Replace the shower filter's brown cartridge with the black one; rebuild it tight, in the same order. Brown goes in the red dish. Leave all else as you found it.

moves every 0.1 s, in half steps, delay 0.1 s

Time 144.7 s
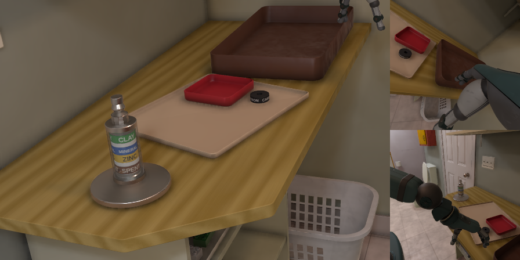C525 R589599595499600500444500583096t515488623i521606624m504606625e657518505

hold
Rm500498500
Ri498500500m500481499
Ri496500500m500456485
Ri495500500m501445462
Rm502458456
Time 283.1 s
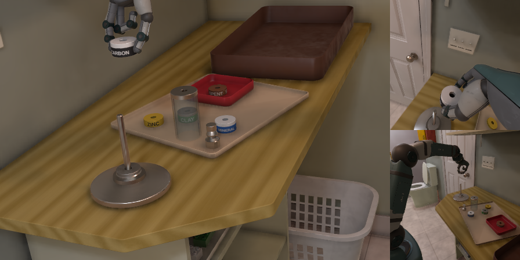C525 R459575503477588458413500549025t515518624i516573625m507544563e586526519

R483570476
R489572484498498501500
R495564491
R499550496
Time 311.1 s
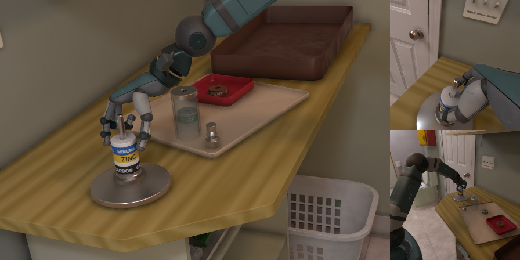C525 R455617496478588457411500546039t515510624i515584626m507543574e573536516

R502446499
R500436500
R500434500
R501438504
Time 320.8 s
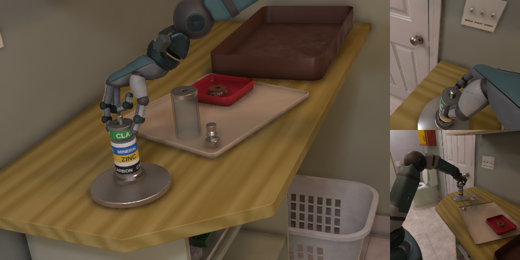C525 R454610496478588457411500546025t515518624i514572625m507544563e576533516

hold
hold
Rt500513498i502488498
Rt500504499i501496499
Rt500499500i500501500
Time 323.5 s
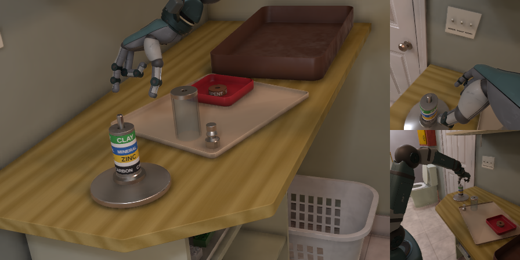C525 R461596508475588459414500552048t515504624i515590626m506543574e587526520

R551518591499516498500
R549518590501516498500
R546520587502516499500
R544524581500516500500
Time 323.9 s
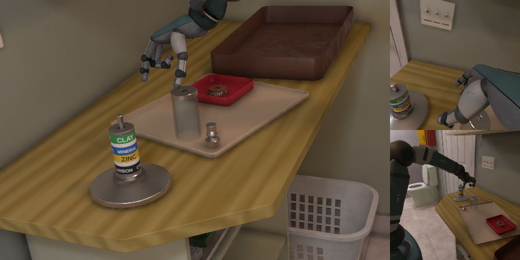C525 R472599527470588462421500562048t515504624i515590626m506543574e595522524

R540528572500514500500
R528528552500510500500
R518526532499506498500
R509518516
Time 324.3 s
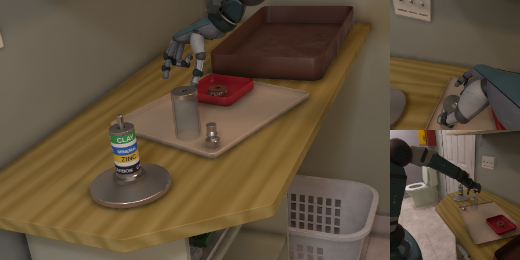C525 R482605544465587466429499571048t515504624i515590626m506543574e599521527

R502506508
R501500504500500500500
hold
R501502502
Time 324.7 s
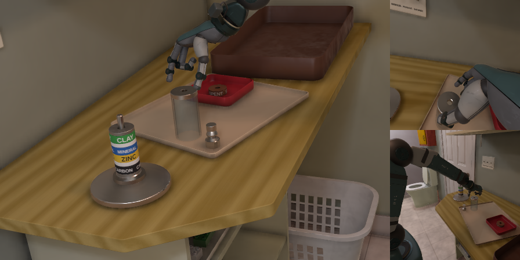C525 R483608546466588467430500572048t515504624i515590626m506543574e599521528

R498518501
R498534501
R498538501
R501532502
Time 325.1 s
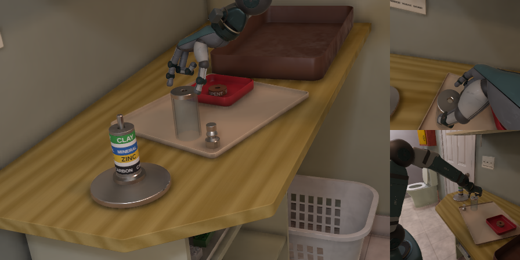C525 R482611546466588467430500572048t515504624i515590626m506543574e597522528

R502520501
R500506500
hold
hold
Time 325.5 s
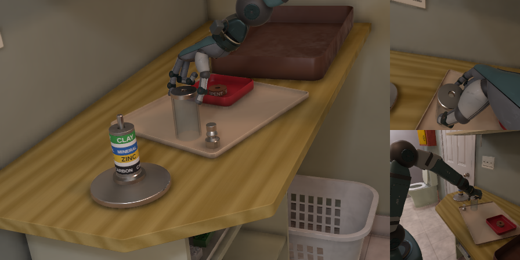C525 R483616547466588467430500572048t515504624i515590626m506543574e595523529

Rt500505500i500496500
hold
Rt500505500i500496500
Rt500504500i500496500
Rt500504500i500496500
Rt500504500i500496500
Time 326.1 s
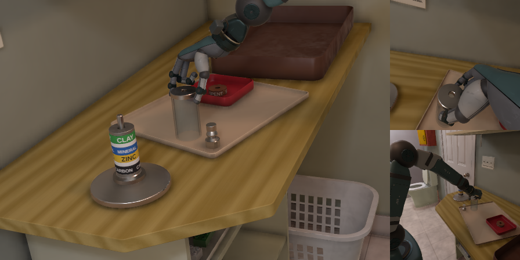C525 R482616547466588467430500572040t515509624i515585626m506543574e595523529

Rt500504500i500495500
Ri500495500
Rt500502500i500497500
Rt501508499i501492499m500500498
Rt501514498i502486498m500500497
Rt501516498i502485498m500500497
R500496500t501517498i502483498m500500497
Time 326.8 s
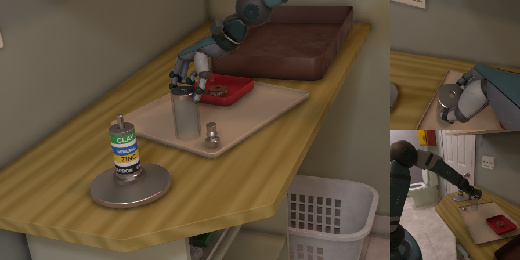C525 R482616547466588467430500572035t515512624i515580625m506544573e595523529

R500480500t501517498i501483498m500500497
R499458498m500500497
R495432489500498500500m500500497
R487414477500494500500
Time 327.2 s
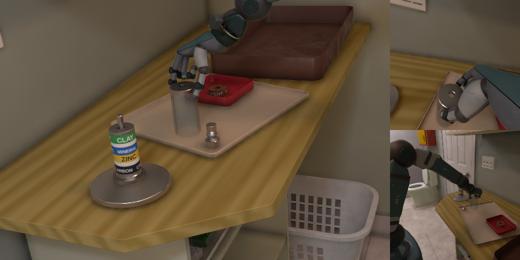C525 R482612546466588467430500572034t515513624i515579626m506544569e597522528

R475410457500490500500m500500497
R466418441500488500500
R460428428500486500500m500500497
R456438419500484500500
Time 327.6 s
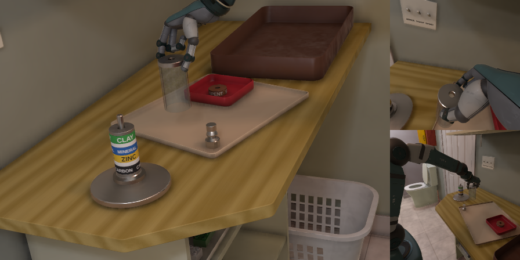C525 R478593538468588465426500567034t515512624i515579626m506544565e600520525

R452446414500484500500
R451454410499484502500m500501499
R451458410499484502500
R454462411500484500500
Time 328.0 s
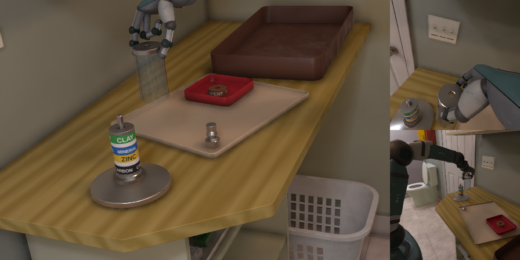C525 R467581520473588461418500557034t515513624i515579626m506544563e595522522

R455470415500486500500
R457478423498488501500
R468492439499490502500
R480508458
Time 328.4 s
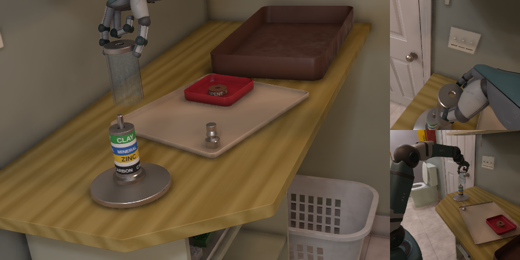C525 R458575502477588458412500548034t515513624i515579626m506545563e585527518

R491524478500496500500
R498534492500498500500
R500536500
R501530502
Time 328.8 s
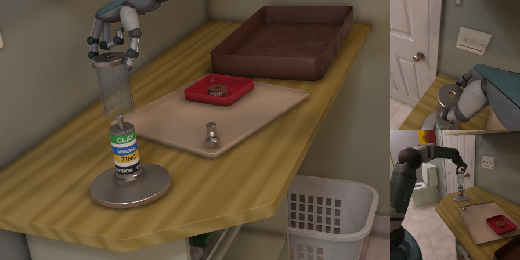C525 R455578496479588458411500545034t515513624i515579626m506545563e581529517

R501518502
R500506500
hold
hold
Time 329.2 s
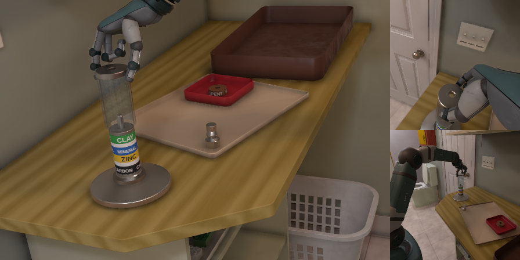C525 R455584496478588458411500545034t515513624i515579626m506545563e581530517

hold
R501500502
R500502500
R500506500
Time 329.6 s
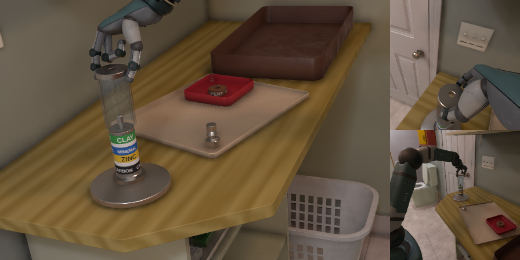C525 R455584496478588458411500545034t515513624i515579626m506545563e581530517

R502508499
R501508502
R500506500
R500508500
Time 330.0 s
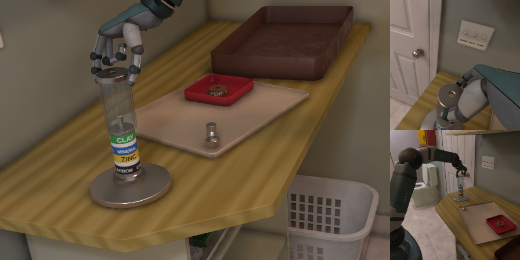C525 R455586496478588458411500545034t515513624i515579626m506545563e581530517

R500508500
hold
hold
hold
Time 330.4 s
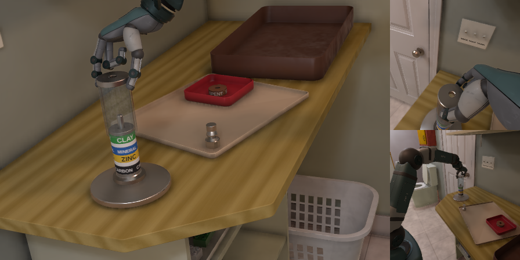C525 R454587496478588458411500545034t515513624i515579626m506545563e580530517

R502510501
R502522501
R500526500
R500526500
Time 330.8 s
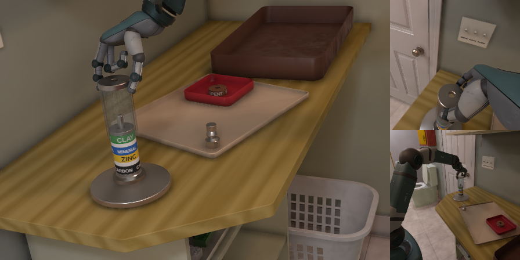C525 R455590497478588458411500545034t515513624i515579626m506545563e580530517

R500528500
R500528500
R500528500
R501528502
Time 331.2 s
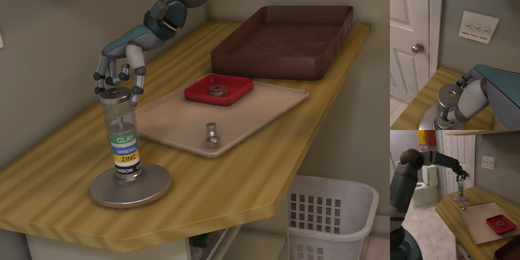C525 R455596496478588458411500545034t515513624i515579626m506545563e579531516

R501524502
R502522499
R502514499
hold
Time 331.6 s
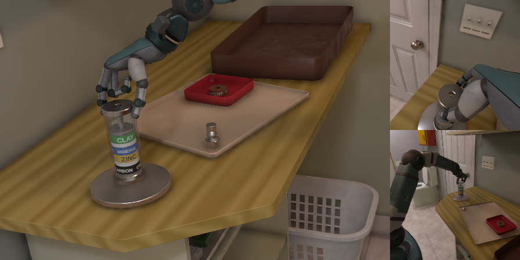C525 R455602496478588458411500545034t515513624i515579626m506545563e578532516

hold
hold
hold
R500500500
R500504500
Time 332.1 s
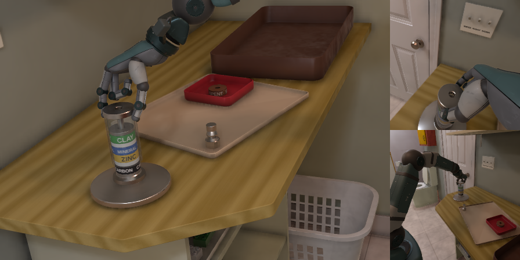C525 R455602496478588458411500545034t515513624i515579626m506545563e578532516

R500508500
R501510502
R501510502
R500508500
